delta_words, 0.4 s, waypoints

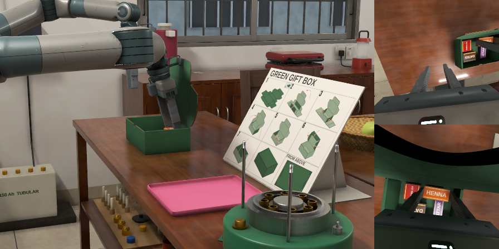R -43 379 1732, 24 97 9, 35 0 -94, 84. L -194 277 1982, 6 99 -16, 35 -17 -92, 44. Camera 439, 0 21 98, 100 0 0

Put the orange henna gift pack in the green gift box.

R left 1 down 30 tipaway 0 close 4 L right 0
